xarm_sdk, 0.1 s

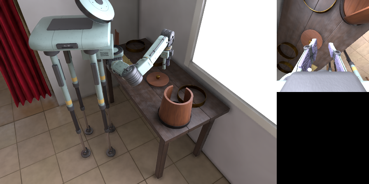R 590 -56 273, 6 9 -99, -49 -86 -11, 36. Base. Camera 293 -1200 1103, 7 72 -69, 100 -8 1
arm.set_servo_cartesian([589.6, -56.1, 272.9, -173.9, -0.4, -29.7])
arm.set_gripper_position(255)
base.move(0.0, 0.0, 0.0)

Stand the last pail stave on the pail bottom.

arm.set_servo_cartesian([561.2, -3.0, 270.9, -173.7, 0.4, -19.0])
